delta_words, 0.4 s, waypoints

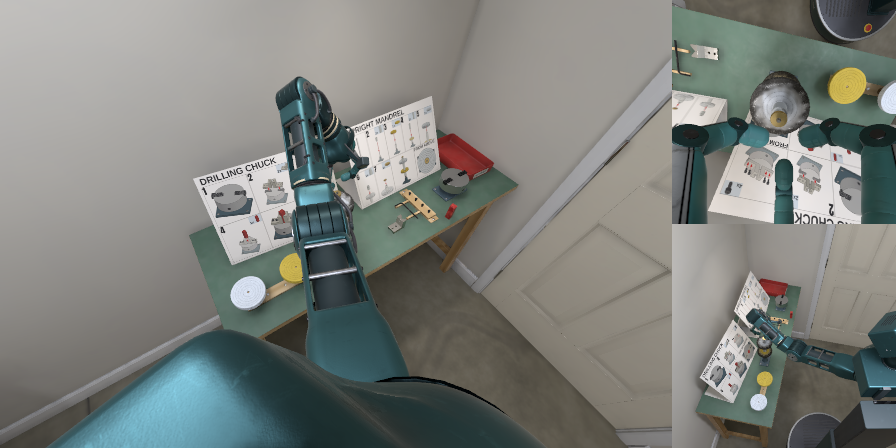R -4 513 534, 0 100 0, -97 0 -23, 33, tips 0 -25 136, 21 12 136, -21 12 136. Base. Head 46 52. Camera 825, 0 79 61, 100 0 0

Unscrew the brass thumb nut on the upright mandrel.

R right 8 down 53 away 1 cw 22 close 1t500500500i499500500m501500500 B500500500
